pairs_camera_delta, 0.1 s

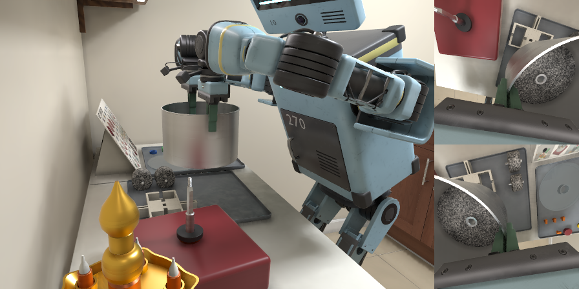R -84 -111 1030, -1 96 29, -33 -27 90, 3. L -15 -47 823, -2 96 28, -33 -27 90, 3. Base. Camera 1261, 2 -96 -28

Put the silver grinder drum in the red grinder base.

R: position x=-8 y=-16 z=-46 rotation rx=-0.7 ry=+2.2 rz=+1.1 grip=-3 | L: position x=-8 y=-14 z=-51 rotation rx=-0.2 ry=+1.7 rz=+1.0 grip=-3
